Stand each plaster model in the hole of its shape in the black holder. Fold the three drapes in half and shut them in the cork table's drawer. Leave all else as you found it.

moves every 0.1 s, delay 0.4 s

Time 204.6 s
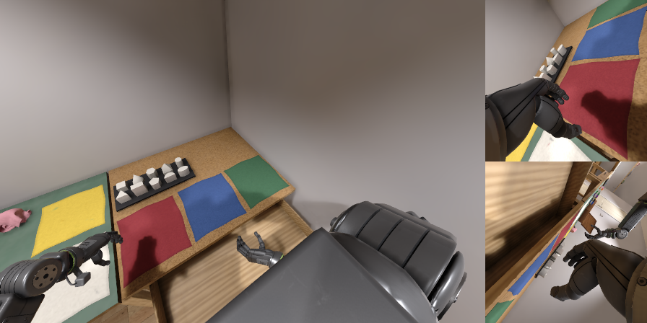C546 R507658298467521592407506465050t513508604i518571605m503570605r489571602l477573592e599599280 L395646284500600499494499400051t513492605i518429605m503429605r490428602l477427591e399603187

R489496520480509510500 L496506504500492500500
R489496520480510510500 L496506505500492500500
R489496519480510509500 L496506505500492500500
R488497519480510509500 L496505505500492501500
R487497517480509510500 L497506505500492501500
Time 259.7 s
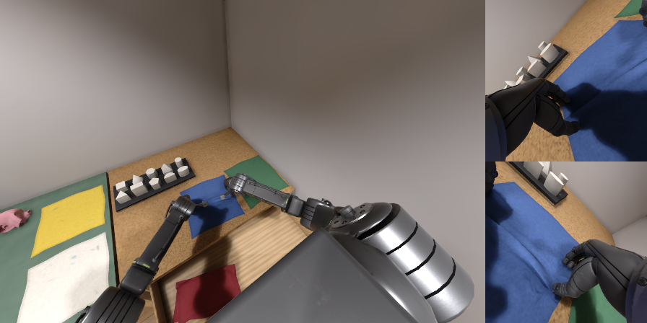C546 R485673359500600500452500588039t512514605i518565606m503565605r489566602l477567592e559614298 L440673336500600500547500412039t513486604i517435605m503435605r490435602l477433591e435612243

hold
Rt500505500i500495500m500495500r500495500l500495500 Lt500495500i500505500m500505500r500505500l500506500
hold
Ri500494500m500495500r500495500l500495500 Lt500495500i500505500m500505500r500505500l500506500
Rt500506500i500494500m500495500r500494500l500495500 Lt500495500i500506500m500505500r500505500l500506500
Ri500494500m500495500r500495500l500495500 Li500506500m500505500r500505500l500505500
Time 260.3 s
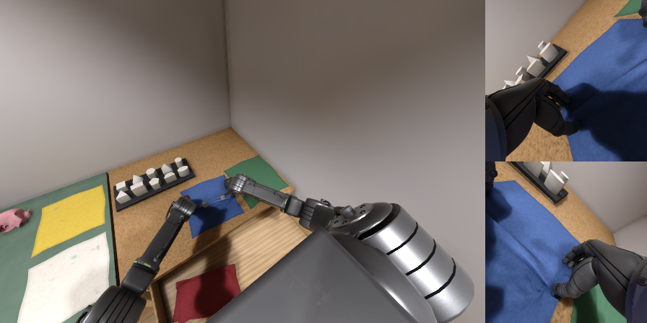C546 R485674359500600500453500588039t512513605i518565606m503565605r489566602l477567592e558615299 L440674336500600501547501412039t513486604i517435605m503435605r490435602l477433591e436612243

Rt500506500i500493500m500495500r500494500l500495500 Lt500495500i500507500m500505500r500505500l500505500
R500503499t500502500i500493500m500495500r500494500l500495500 Lt500495500i500503499m500505500r500505500l500505500
Ri500492499m500495500r500494500l500495500 Lt500495500m500505500r500505500l500505500
Ri500496499m500495500r500494500l500495500 Lt500495500m500505500r500505500l500505500
Rm500495500r500494500l500495500 Lt500495500m500505500r500505500l500505500
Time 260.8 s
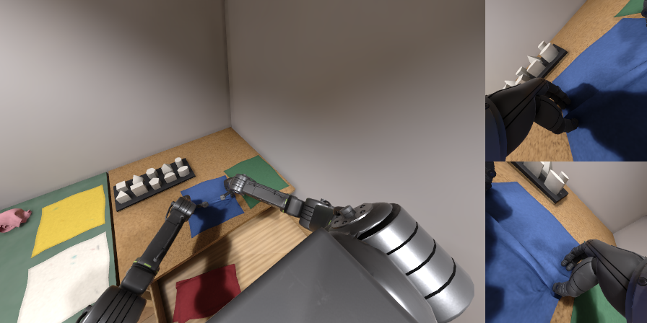C546 R485674359500600500453500588031t512514605i518559606m504557605r489557602l477559592e558615299 L440674337500600501547501412028t513481605i517439606m503442605r490443602l477443592e436612244

Rm500495500r500494500l500495500 Lt500495500m500505500r500505500l500505500
Rm500494500r500494500l500495500 Lt500494500m500505500r500505500l501505500
Rm500494500r500494500l500495500 Li500499500m500506499r500505500l501505500
Rm500494500r500494499l500495500 Lt500497499m500506500r500505500l500505500
Rm500494500l500495500 Lt500498499m500505500r500505500l500505500
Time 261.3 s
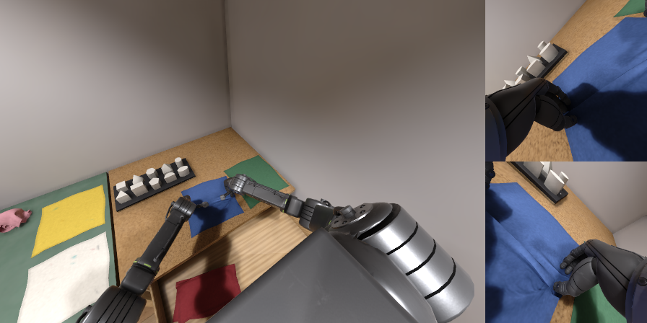C546 R484674359500600500453500588023t512516605i518553606m504550605r489549603l477552592e558615299 L440674336500600500547500412018t513476605i517442605m503449605r490450602l476449592e435612244

Rt501506500i500499500m500498500r500501500 Lm500505500r500505500
Rt502521496i500492498m500497498l500500499 Lt501488497i500503500m500501499r500496500l500497500
Rt504535488i499484494m501494495r500502500 Lt502474491i500510498m501504497l500493500
Rt505542480i499480491m501490494r500499500l499500500 Lt505464482i500517495m501507495r500495500l500494500
Rt504529483l500498501 Lt504468481i499517494m501509495r500499500l500498500
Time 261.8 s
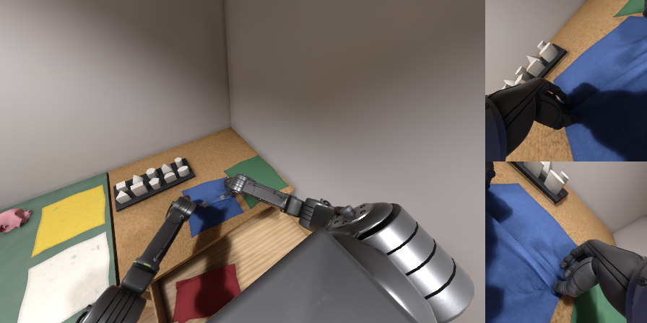C546 R484674359500600500453500588019t512516605i518553605m503542606r489539602l477544592e558615299 L440674336500600500547500412013t512475605i517441605m503457605r490457602l477457592e435612244

Rt504528484r500498500 Lt502475484r500501500
Ri501485494m501490495r500498500 Li499515494m501507496l500501500
Rt504529484m501489495l500499500 Li500516494m501506497r500502500l500502500
Ri501484493 L499501499i500517494
Rt504530483i501483492 Lt502479486
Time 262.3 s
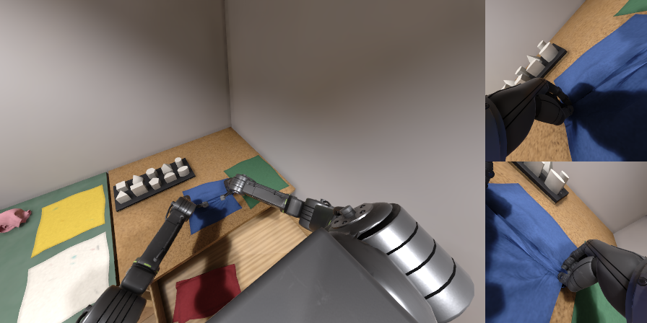C546 R485674359500600500453500588000t513533602i516544603m504539604r489540602l476542592e558615298 L440674336500600500547500412000t517456599i518447604m504462603r490455602l477453592e436612243

Rt504531482
hold
Lm501506497r500501500
Ri499483491 Li501518493
Ll500501500
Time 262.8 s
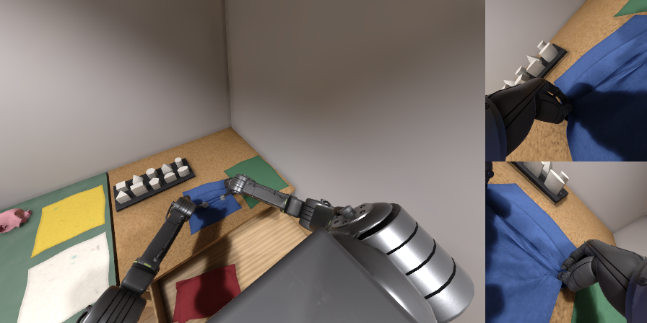C546 R484674359500600500453500588000t514533603i517544604m504538605r489538602l477540592e558615299 L440674336500600500547500412000t516455599i516446604m504465602r490457602l476455592e436612243

Lt502479485
Lr500501500
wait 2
R500500499 L500500499
R500498499501500501500 L500497499
R500493499 L500493499501500501500i498519493
R500488499502499501500 L501488498502499501500
R500485498503499501500i499482491 L501485497503499502500m500502499
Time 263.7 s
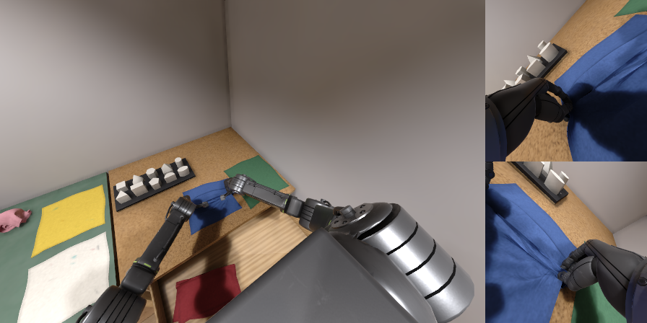C546 R485674359500600500453500588000t514533603i517544604m504538605r489538602l477540592e558615299 L440674336500600500547500412000t518454600i519446605m504468601r490459602l476457592e436612243

R500484498503499501500 L500483497503499502500
R500484498503499502500 L500484498
R500484499 L500484498502499501500
R500486499502499501500t504531482 L500486499502499501500
R500488499502499501500 L500489498502500501500
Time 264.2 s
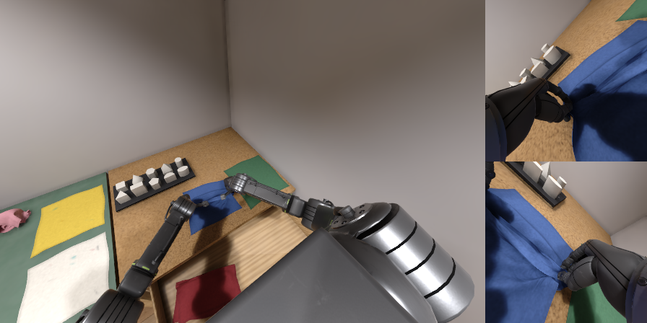C546 R485671359499600503452497588000t514533603i517544604m504538605r489538602l477540592e560614298 L440670336498600503548503412000t517454600i519445605m504469601r490459602l476457592e435613241

R500492499 L500493498
hold
hold
hold
R501495499 L501495498502499501500
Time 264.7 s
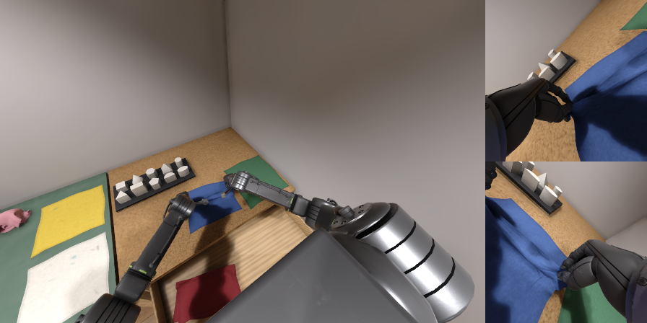C546 R485665359497600506451493587000t514534603i517544605m504538605r489538602l477540592e563613298 L440665336497600505549506413000t517454600i519445605m504468601r490459602l476457592e433613240

R502490498502500501500 L503490496504499502500
R504483497503499502500 L506483493506498503500e496504492
R505479497504499502500 L508478491508498504500
R506475497504499502500 L510476490509498505500
R507475497504499502500 L512476490509499505500
R509475497504498502500e517490503 L513477490509498505500
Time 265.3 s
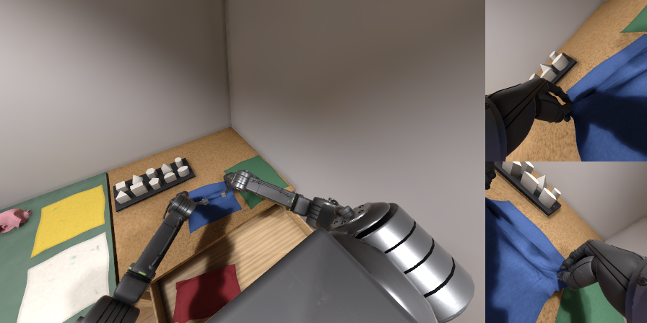C546 R485663359496600507451492587000t514534603i517544605m504538605r489538602l477540592e564613298 L441663335496600507549509413000t517454600i519445605m504468601r490459602l476457592e433614238

R512477497504498502500e519488503 L515477490509498505500
R515478497504498502500 L518480491508498505500
R517481497503499502500 L521482492507498505500
R519483497503499502500 L523484493507499505500
R521486497503499502500 L524486493506499504500
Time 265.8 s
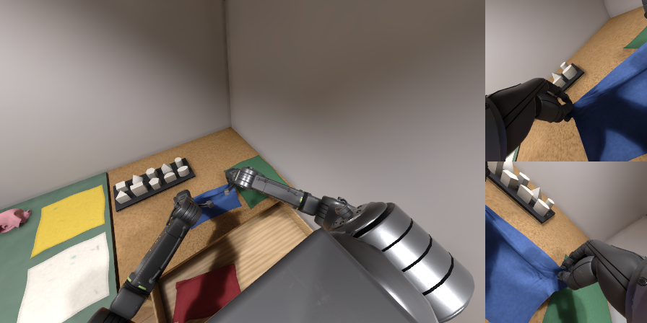C546 R487654358493599512450487585000t514534603i517544605m504538605r489538602l477540592e570611298 L445654333489598518550521416000t517454600i519445605m504468601r490459602l476457592e432617234

R523488498503498502500 L526488494506499504500
R524489497503498502500 L526490494506498503500t500483488
R525490497503499502500 L527490494506498503500m500502499l500501500
R524490497503499502500 L526490495506499503500
R520492498 L522492495504499503500
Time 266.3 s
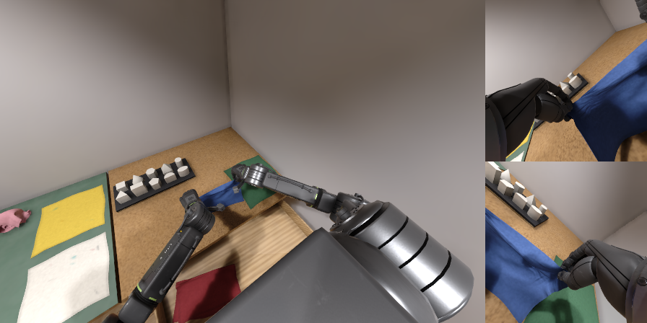C546 R495645358490598517449480583000t514534603i517545605m504538605r489538602l477540592e580605298 L453645330481594530550535421000t517450598i519445605m504469601r490459602l476457592e436619231

R515493498 L517493496503499502500i498519492
R509496498501499500500 L510496497m500497500r500499500l501499500e504499504
L504498498501500501500
Lt502487491i499518493m500496500
Lt500495496i500513496m499495502
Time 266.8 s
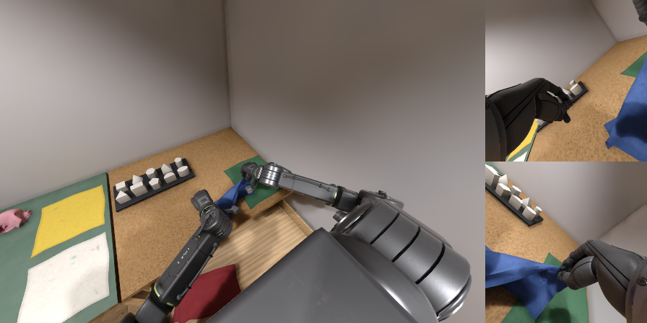C546 R505641357486597521448475581000t514534603i517545605m504538605r489538602l477540592e590598295 L464641328476590537550544425000t516448597i519446605m504471600r490459602l476457592e443620231

Lt499503501i500509498m499494504
R500499499 Lt498511504i500504500m499493505
L500499499t498513505i500501501m500494504
Lm500496502
Li500499500
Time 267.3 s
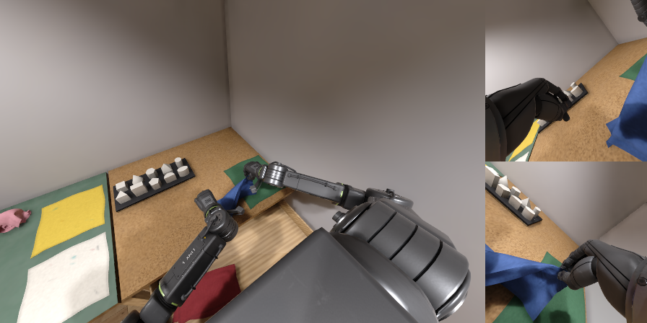C546 R507640357486597522447474581000t514534603i517545605m504538605r489538602l477540592e593596295 L467640328475589538549546426000t515448597i518445605m504468600r490458602l477457592e444620232

hold
Lt498502501i499500499m500499500
Lt499498500i499503499m500500499
Lt498505502i500506500m500498501
Lt498504502i500504500
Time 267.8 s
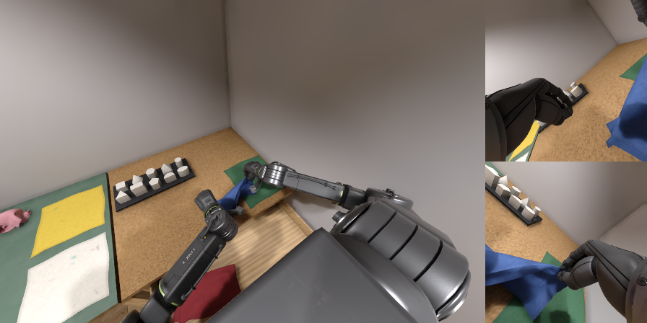C546 R507640357486597522447474581000t514534603i517545605m504538605r489538602l477540592e593596295 L467640328475589538549545426000t514460601i518447606m504461605r490458602l477457592e444620232

Li500505500
Li500506500
Re498505496 Lt498502501
R499499498e493517487 Lt498502500
R499499498e487529477 Lt499499499i499503498m500501499
Re481536471 Lt499498499
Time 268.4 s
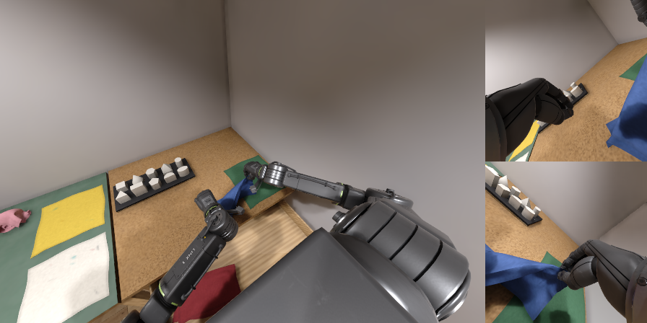C546 R507640357486597522447474581000t514534603i517545605m504538605r489538602l477540592e593596295 L467640328475589538549545426000t513462603i518452606m504459605r490458602l477457592e444620232

Re476538468
Re471537467
Re475528475
hold
Lt499498499
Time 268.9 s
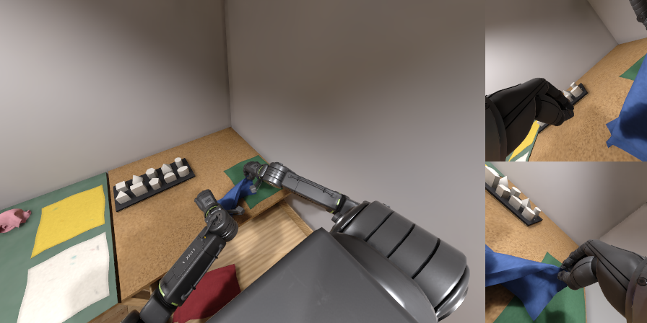C546 R507640357486597521447474581000t514534603i517545605m504538605r489538602l477540592e589603289 L467640328475589538549545426000t513464603i517455605m504459605r490458602l477457592e444620232

hold
R500499499
Lt499498500
hold
R502500498 L501501498t499500500i501500500m500497501r500497500l499497501
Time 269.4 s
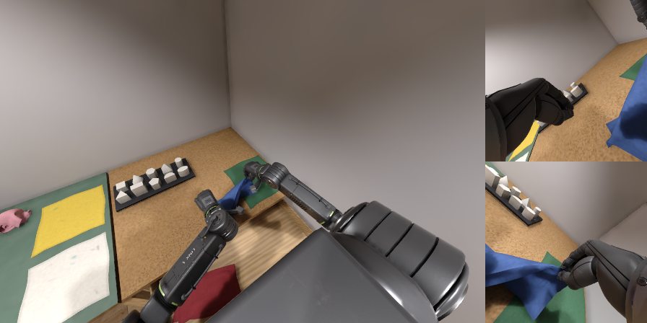C546 R507641357486597522447474581000t514534603i517545605m504538605r489538602l477540592e581614280 L467641328475589538549545426000t513463603i517454605m503459605r490458602l477457592e444620232

R505503498499500500500 L504503498499501499500t499512501i501490501m500486502r499489501l498490502e498499503
R509507497499500499500 L508506498497503498500t499525501i500484501m500477502r500475501l499478501e495497506
R513511496498500499500 L512510498495505497500t499527501i500481500m500478500r500475500l500477499e495496508
R516514494498500498500 L515513497493506496500t500519500i500483499m500487499l501483499e496495508
R518515494497500498500 L516514497493506496500m500490498l501490498e496494510
R518515494497500498500 L517513496493506496500t501503500r500497499e494492512
R518515495497501498500 L516513497493506496500t501501500m500496500e493491514
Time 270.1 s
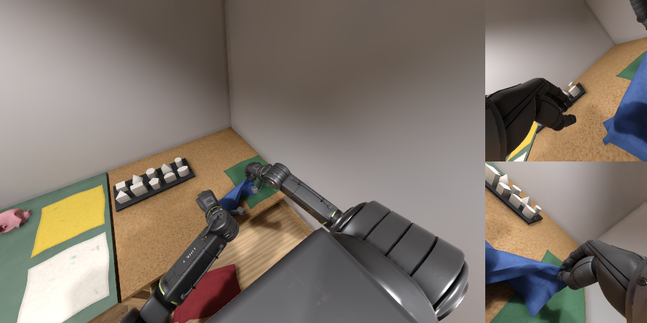C546 R509641357486597521447475581000t514534603i517545605m504538605r489538602l477540592e582613279 L468641328476590537549544425015t512474605i518446606m503446607r489446603l475445594e443620233

R518515495497501498500 L516514497492506495500e494490514
R518515494497500498500 L516514497492506495500e495490515
R518515494497500498500 L517514497492506496500e495490515
R518515494497500498500 L517514497493506496500e496490515
R516514495498500498500 L515512497493506496500e498491513
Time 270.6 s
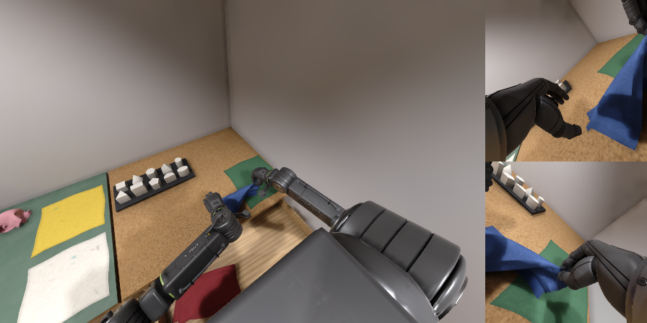C546 R517649355489598517447480582000t514534603i517545605m504538605r489538602l477540592e587611276 L476648327484594529543533416051t512492605i518429605m503429605r489428602l477427591e441617237

R514511496498500498500 L511510497494505496500e500494508
R509507497 L508506497
R505503497 L504503498
hold
hold
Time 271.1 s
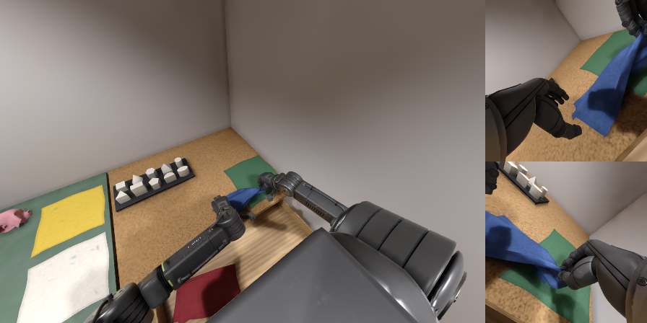C546 R524655353491599513446485583000t514534603i517545605m504538605r489538602l477540592e591608274 L483654326491598520538522410052t512493605i518429605m503428605r489428602l477427591e439613243

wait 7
L500499499e496494507
Le489484517
Le483473527
Le483465532
Le486461534
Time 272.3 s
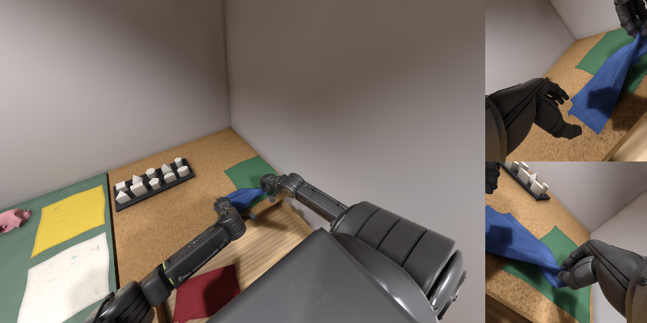C546 R526657352492599512446486583000t514534603i517545605m504538605r489538602l477540592e593607273 L485656325494598517536518408052t512493605i518429605m503428605r489428602l477427591e440613244

L500500499499500500500t500496500i500504500m500504500r500504500l500505500e492462531
L501503499498499499500t500491500i500505500m500510500r500510500l500507500e499472523
L504508500496499499500t500495500i500505500m500505500r500505500l500506500e507485515
L508513502495498498500t500496500i500505500m500506500r500505500l500505500e515496508
L510517503494497498500t500496500i500505500r500503500
